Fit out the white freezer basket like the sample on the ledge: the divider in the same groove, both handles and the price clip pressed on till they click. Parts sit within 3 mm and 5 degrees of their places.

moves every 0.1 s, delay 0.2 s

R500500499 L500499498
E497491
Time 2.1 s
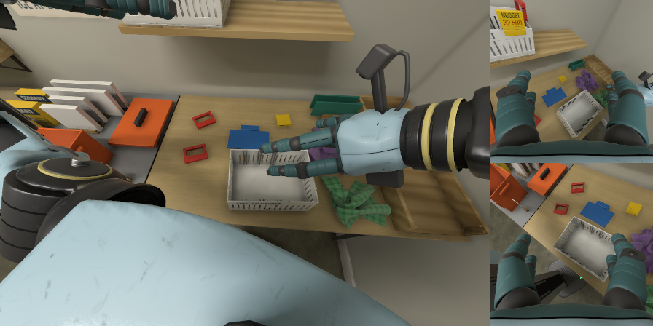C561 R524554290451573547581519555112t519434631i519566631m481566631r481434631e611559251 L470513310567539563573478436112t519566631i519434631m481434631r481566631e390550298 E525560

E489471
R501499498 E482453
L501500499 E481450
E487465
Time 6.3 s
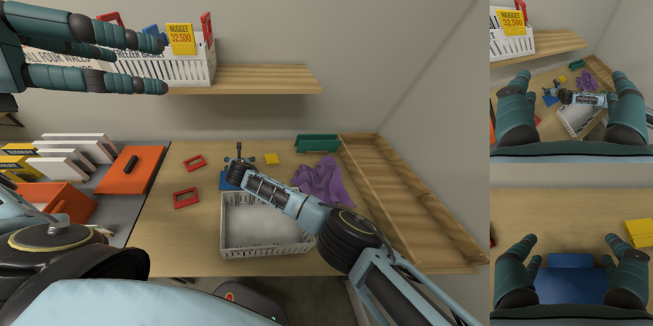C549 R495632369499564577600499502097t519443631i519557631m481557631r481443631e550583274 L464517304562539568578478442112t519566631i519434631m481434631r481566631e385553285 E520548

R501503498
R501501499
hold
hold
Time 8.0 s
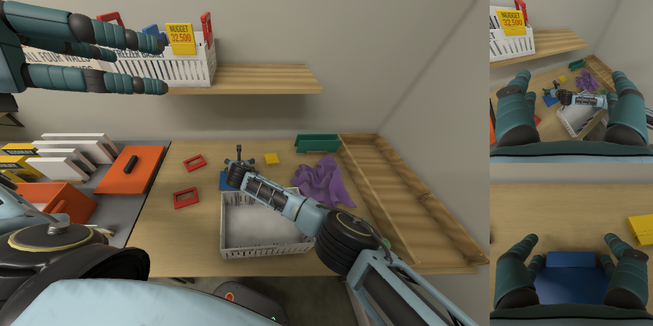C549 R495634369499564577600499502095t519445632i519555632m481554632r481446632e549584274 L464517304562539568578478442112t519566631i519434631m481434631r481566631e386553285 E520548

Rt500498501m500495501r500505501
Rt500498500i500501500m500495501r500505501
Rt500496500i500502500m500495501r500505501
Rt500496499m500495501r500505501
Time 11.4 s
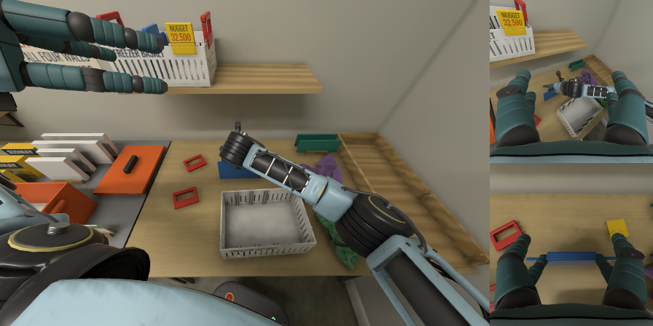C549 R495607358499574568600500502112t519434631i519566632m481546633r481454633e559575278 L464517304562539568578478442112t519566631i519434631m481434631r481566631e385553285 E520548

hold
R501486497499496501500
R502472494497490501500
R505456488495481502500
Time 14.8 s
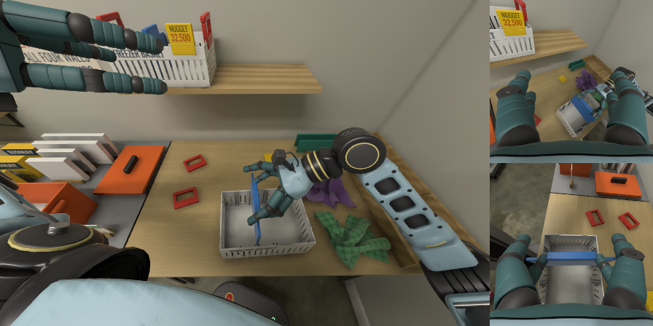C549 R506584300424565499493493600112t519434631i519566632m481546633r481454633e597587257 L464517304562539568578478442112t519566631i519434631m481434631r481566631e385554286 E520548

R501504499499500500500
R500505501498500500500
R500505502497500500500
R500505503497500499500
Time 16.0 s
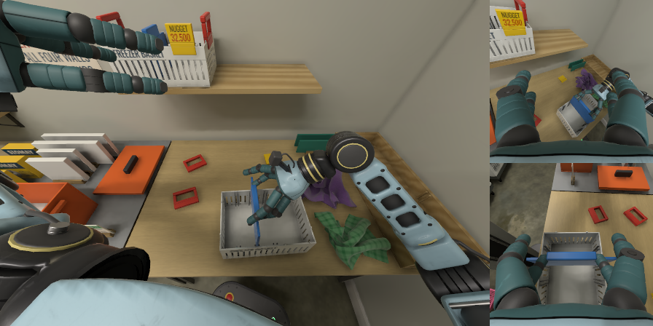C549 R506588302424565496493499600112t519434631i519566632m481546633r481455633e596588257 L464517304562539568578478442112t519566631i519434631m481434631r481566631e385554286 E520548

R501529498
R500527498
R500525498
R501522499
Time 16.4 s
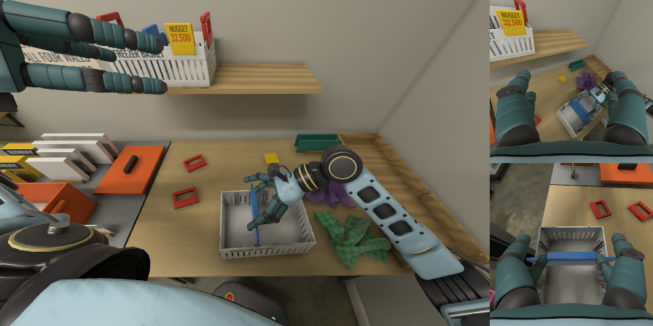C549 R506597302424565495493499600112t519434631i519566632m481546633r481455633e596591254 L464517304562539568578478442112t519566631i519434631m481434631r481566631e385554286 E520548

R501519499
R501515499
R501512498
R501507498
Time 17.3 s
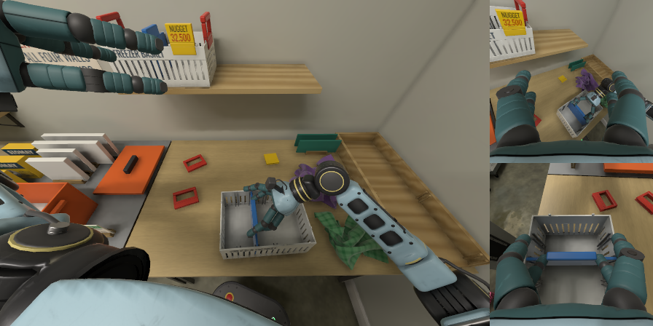C549 R506608302424565495493499600112t519434631i519566632m481546633r481455633e596595250 L464517304562539568578478442112t519566631i519434631m481434631r481566631e385554286 E520548

Rm500509500r500491500
Rm500512499r500487499
Rm500513498r500485498
Rm500511498r500487498
Rm500504499r500496499
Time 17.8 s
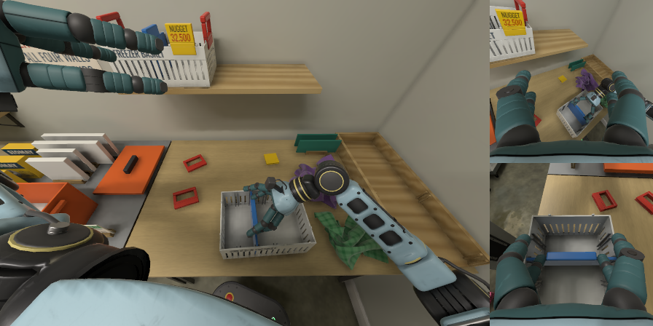C549 R506608302424565495493499600112t519434631i519566632m481553633r481447633e596595250 L464517304562539568578478442112t519566631i519434631m481434631r481566631e385554286 E520548

Rm500500499r500501500
Rm500498500r500503500
hold
hold
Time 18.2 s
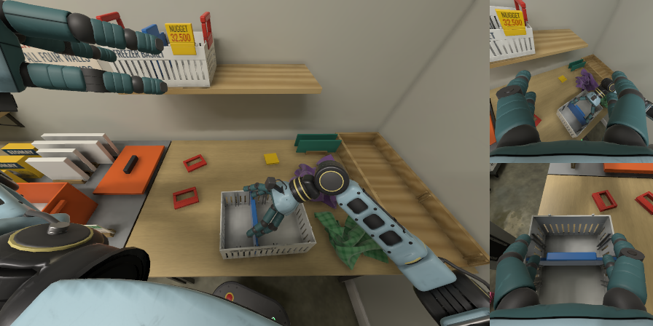C549 R506608302424565496493499600112t519434631i519566632m481559631r481441631e596595250 L464517304562539568578478442112t519566631i519434631m481434631r481566631e385554286 E520548

R505495499500500501500t500504501i500496500m500504500r500496500 L498510506495497501500t500496500i500504500m500504500r500496500
R509491499500499502500t500505502i500494502m500498502r500502502 L495521515489494502500t500487504i500520505m500520505r500480505
R515488501499499503500t500503501i500497500m500504500r500496500 L491534527481490503500t500497500i500503500m500503500r500497500
R519487502498499505500t500501499i500499499 L487542535477488503500t500484503i500525504m500525504r500475504
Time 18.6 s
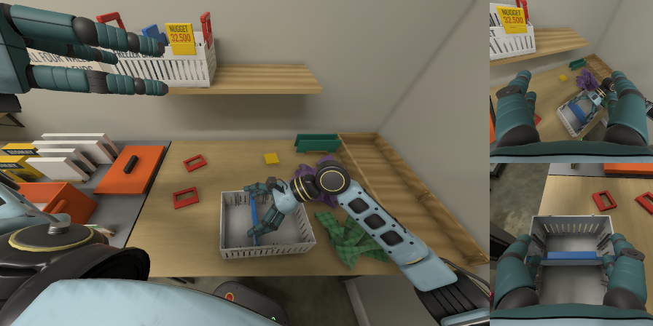C549 R507607302424565495493499600112t519436631i519564632m481559631r481441631e596595250 L464519306560541568579476444112t519564631i519436631m481436631r481564631e385554286 E520548

R520488504497499506500t500500499 L485549539475488503500t500504498i500495498m500495498r500505498
R519489505497500507500 L484552540476488504500i500493497m500493497r500507497
R516491507498501506500 L485555539479488505500i500487496m500487496r500513496e504528495
R513492508498502506500 L485556538481488505500e498521485
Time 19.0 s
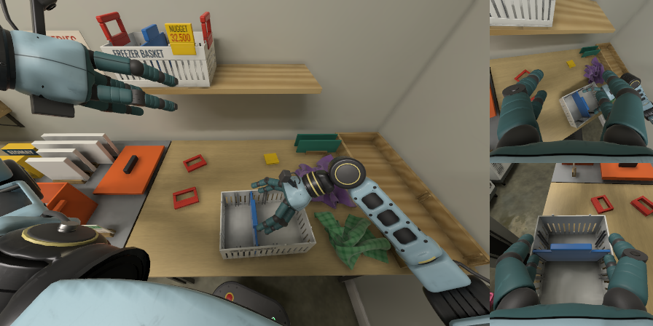C549 R513602303420560493492501600108t519438631i519562631m481562632r481438632e599594248 L459534318551561561586466462091t519556633i519449634m481449634r481551634e388562289 E520548

R509493509498502506500 L486559537484488505500e496519481
R506493510498503506500e501499501 L487560536486487506500
R504493512498504506500 L488561535489487506500
R502493513498504506500 L489561534491487507500
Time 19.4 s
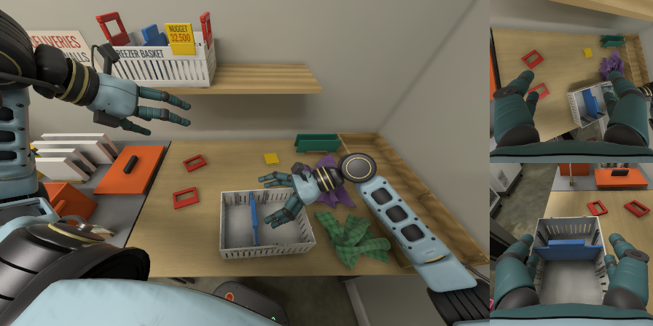C549 R517600306416554493494503600108t519438631i519562631m481562631r481438632e600594247 L454554332540576551592464483107t519562631i519439631m481439631r481561631e388571286 E520548

R499494513499504506500 L490562534492487507500
R497494513499505506500 L491562533494486508500
R496494514499505505500 L491562533495485508500
R495494515499505505500 L492562533496484508500
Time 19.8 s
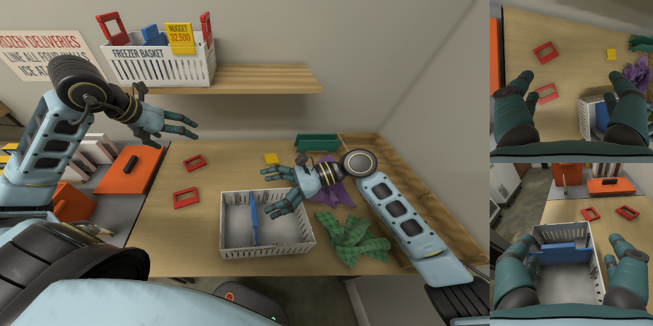C549 R517597311412548496498505600108t519438631i519562631m481562631r481438632e599594248 L449576345526585546595470501107t519562631i519438631m481438631r481562631e388576281 E520548

R494494517499505505500 L493562533496484509500
R493494518499504506500 L492562534497482509500e504481521
R493494519499504506500 L490561535498481510500e518510526
R493493520498503507500 L492560535498480510500e531539527
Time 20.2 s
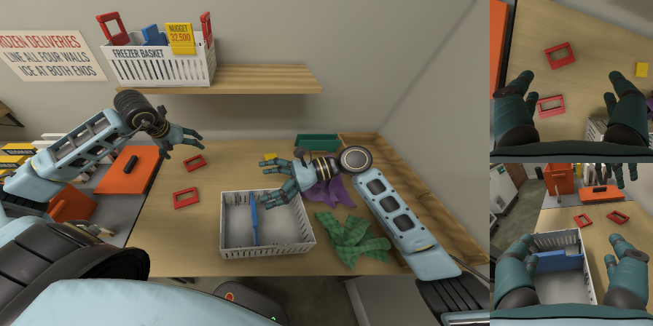C549 R515595317409542501504507600108t519438631i519562631m481562631r481438632e596595250 L447599357508590544596481521107t519562631i519438631m481438631r481562631e387571283 E520548

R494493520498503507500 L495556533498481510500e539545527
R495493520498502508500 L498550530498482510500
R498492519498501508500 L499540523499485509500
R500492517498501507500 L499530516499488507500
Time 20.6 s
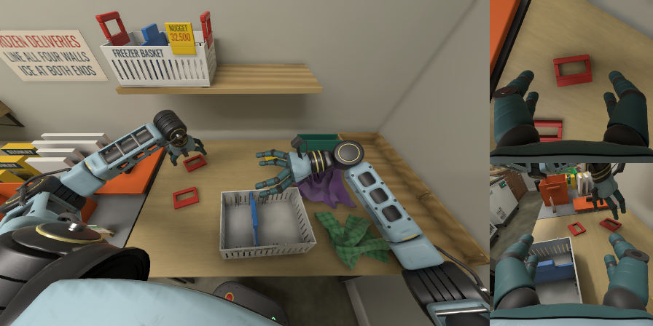C549 R512593325406534503506510599108t519438631i519562631m481562631r481438632e592595254 L443620369488591540590493543107t519562631i519438631m481438631r481562631e395579291 E520548

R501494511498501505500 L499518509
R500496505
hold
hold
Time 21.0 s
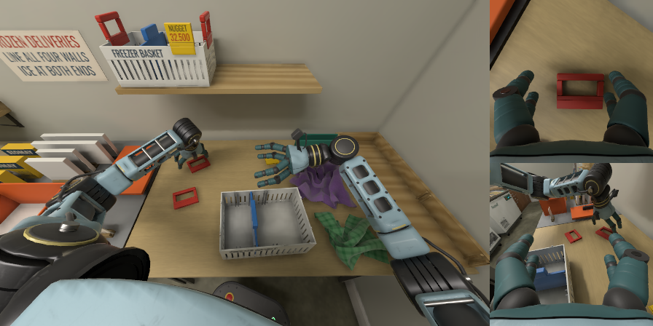C549 R512591330404527503506513599108t519438631i519562631m481562631r481438632e587594258 L442630375477591535584500555107t519562631i519438631m481438631r481562631e405586297 E520548

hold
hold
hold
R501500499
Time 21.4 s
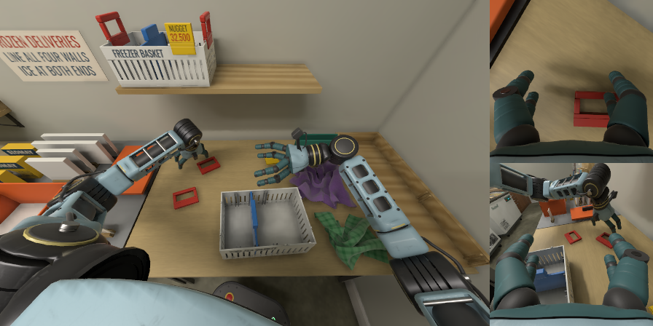C549 R512590331404527503507513599108t519438631i519562631m481562631r481438632e587594258 L442630375476590536584500555107t519562631i519438631m481438631r481562631e406587297 E520548

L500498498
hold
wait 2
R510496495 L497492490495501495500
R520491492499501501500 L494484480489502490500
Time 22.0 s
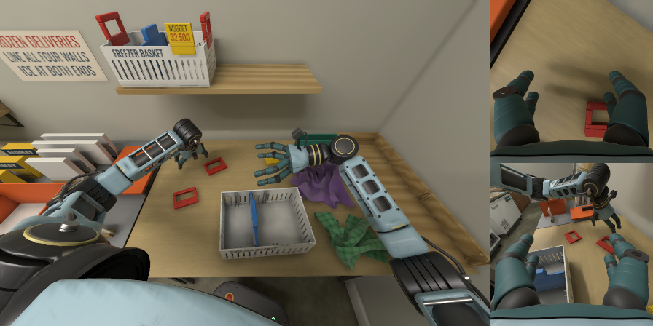C549 R512590331404527503507513599108t519438631i519562631m481562631r481438632e587594258 L442630375476590536584500555107t519562631i519438631m481438631r481562631e405587297 E520548

R529486489498502501500 L489476465483505484500
R534483487497502501500 L488474453478508480500e471478482
R534480487 L491482445473511481500e476482483
R531477487498500500500 L497495443469512484500e487490489
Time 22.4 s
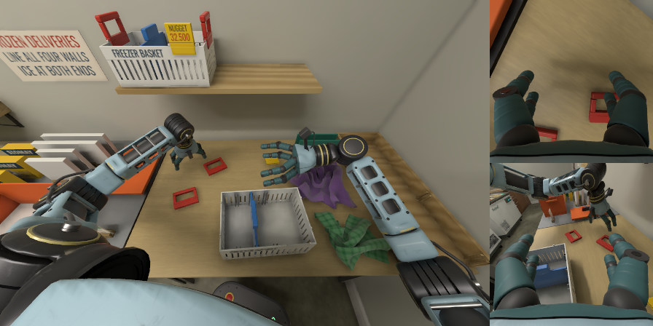C549 R517588329404526504508515599108t519438631i519562631m481562631r481438632e591594255 L440626369486595527585497553107t519562631i519438631m481438631r481562631e401583294 E520548

R528475488500499500500 L503507446466512488500e496492500
R527474489501498500500 L506513450465511490500e501492507
R527474489502498500500 L506514456467508491500e503494509
R527474488502498500500 L505513463470506491500e505497509
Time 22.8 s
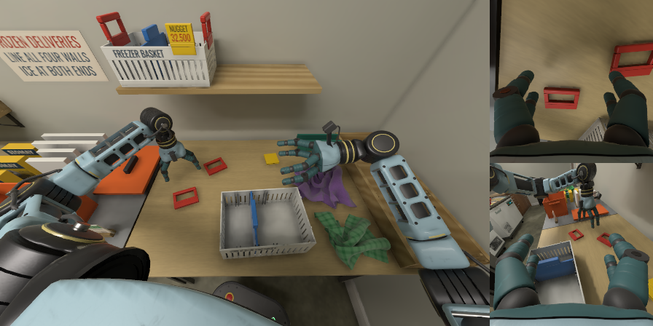C549 R528581325404526504509517598108t519438631i519562631m481562631r481438632e597592252 L439624350507599493591496542107t519562631i519438631m481438631r481562631e394578290 E520548

R527475487502499500500 L503511473477503492500e505500507
R526478488502499500500 L502510482485501494500e505502505
R518485491 L501506490492500497500e503502503
hold
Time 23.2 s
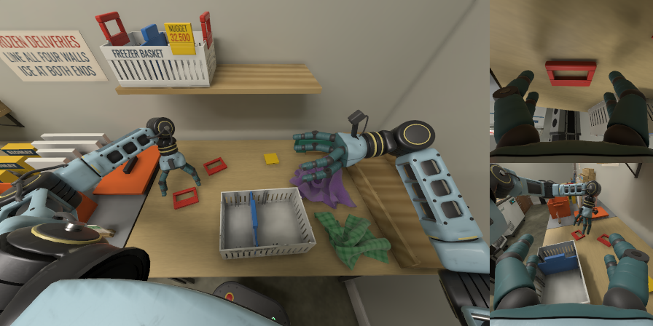C549 R538572321404527503507514599108t519438631i519562631m481562631r481438632e602588250 L441628336516589458594500535107t519562631i519438631m481438631r481562631e394576292 E520548

hold
hold
hold
hold
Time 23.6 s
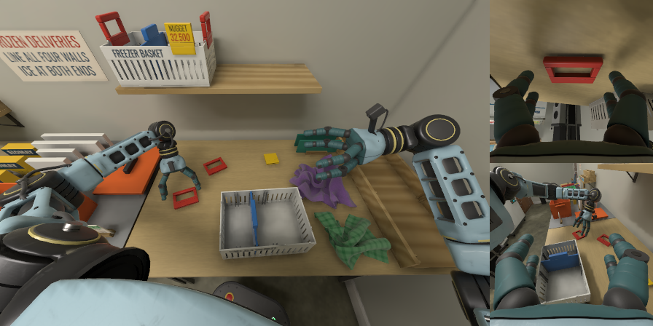C549 R542568320404527503507513599108t519438631i519562631m481562631r481438632e604587249 L441630334518586451594500535107t519562631i519438631m481438631r481562631e395576293 E520548

L501504499
L501508500
L501511500500500499500
L501512500
L501508499
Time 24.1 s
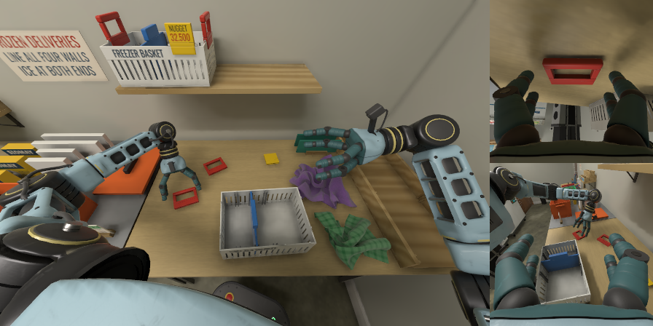C549 R542568320404527503507513599108t519438631i519562631m481562631r481438632e604587249 L441631334518586451594500535107t519562631i519438631m481438631r481562631e395576293 E520548

L501504499500499500500
hold
hold
hold
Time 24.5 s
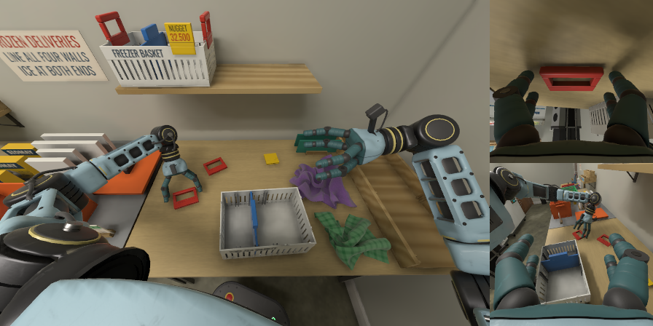C549 R542568320404527503507513599108t519438631i519562631m481562631r481438632e604587249 L441634334519585451594500535107t519562631i519438631m481438631r481562631e396578293 E520548

L500501498t500489500i500512500m500512500r500488500
L500502498500501500500
Lt500489500i500512500m500512500r500488500
Lt500490500i500511500m500511500r500489500
Lt500502500i500499500m500512500r500488500
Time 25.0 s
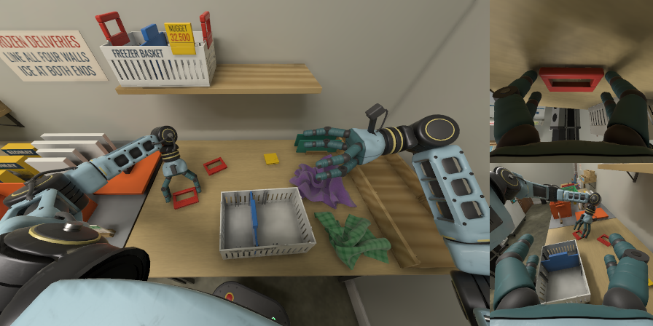C549 R542568320404527503507513599108t519438631i519562631m481562631r481438632e604587249 L441635334519585451593500536092t519554632i519446631m481446631r481554631e396578293 E520548

Lm500512500r500488500
Lt500491500i500515501m500512500r500488500
Lt500468497i500547493m500538491r500462491
Lt500450488i500569474m500557472r500443472
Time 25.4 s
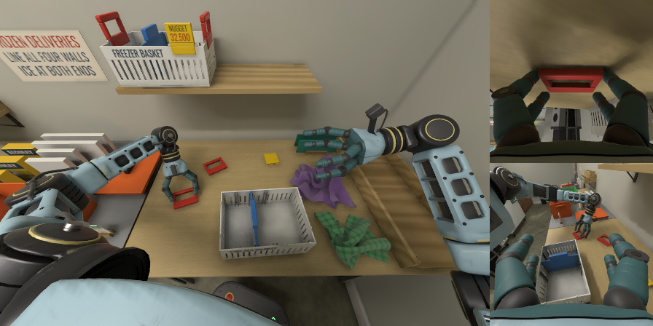C549 R542568320404527503507513599108t519438631i519562631m481562631r481438632e604587249 L441635334519585451594500535089t519553631i519447631m481459631r481541631e396578293 E520548

Lt500447484i500574464m500555465r500445465
Lt500444480i500577456m500536470r500464470
Lt500445480i500575460m500526480r500474480
Lt500447481i500574462m500525482r500475482
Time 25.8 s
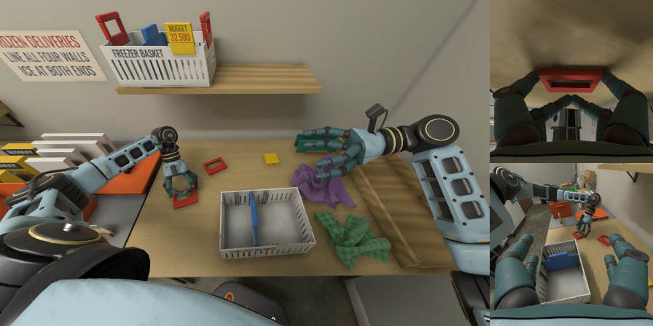C549 R542568320404527503507513599108t519438631i519562631m481562631r481438632e604587249 L441635334519585451594500535082t519547631i519449631m481495622r481505622e396578293 E520548

R501499498 L501497499501500500500t500446481i500575461m500526481r500474481
R504500497 L505487497502502499500t500444479i500576458m500528478r500472478
R506500496501500500500 L510473494504505497500i500576457m500528477r500472477
R508501496 L521459489507511492500m500528476r500472476
R508501495 L532450486511517487500
R507501495501499499500 L542447483514522482500
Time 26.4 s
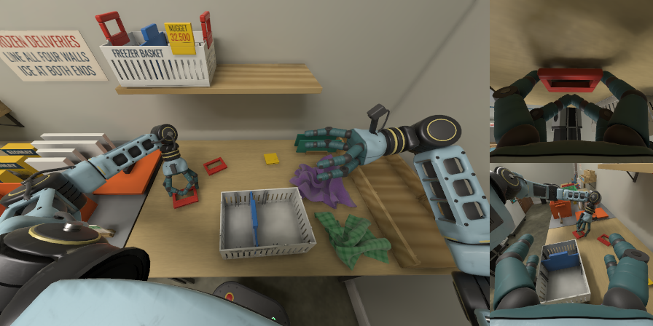C549 R543568319404527503507513599108t519438631i519562631m481562631r481438632e604587249 L443632333519586452594498533082t519547631i519449631m481495623r481505623e395576293 E520548

R506501496 L548448482516525479500
R506501497 L553451482518526477500
R506501497 L556455483519527476500
R506501497500500499500 L559460483521528475500
